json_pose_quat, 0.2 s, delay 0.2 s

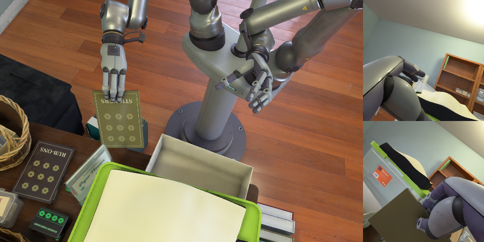R 614 -71 282, 47 35 -81, 51 64 57, 0, tips 18 45 135, 23 62 138, 6 59 137, -12 56 133. L 443 205 408, 97 -9 -24, -21 -83 -52, 106, tips 17 12 136, 28 -115 137, 5 -116 138, -18 -116 134. Camera 927 358 1033, -44 -27 -86, -66 75 10
{"right": {"position": [0.614, -0.071, 0.282], "rotation": [0.166, 0.336, 0.891, 0.257], "gripper": 0.000, "thumb": [0.018, 0.045, 0.135], "index": [0.023, 0.062, 0.138], "middle": [0.006, 0.059, 0.137], "ring": [-0.012, 0.056, 0.133]}, "left": {"position": [0.443, 0.205, 0.408], "rotation": [0.144, -0.745, 0.256, -0.599], "gripper": 0.106, "thumb": [0.017, 0.012, 0.136], "index": [0.028, -0.115, 0.137], "middle": [0.005, -0.116, 0.138], "ring": [-0.018, -0.116, 0.134]}}

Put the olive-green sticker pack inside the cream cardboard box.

{"right": {"position": [0.593, 0.022, 0.312], "rotation": [0.139, 0.237, 0.930, 0.244], "gripper": 0.001, "thumb": [0.017, 0.063, 0.127], "index": [0.022, 0.045, 0.130], "middle": [0.005, 0.050, 0.133], "ring": [-0.012, 0.053, 0.132]}}
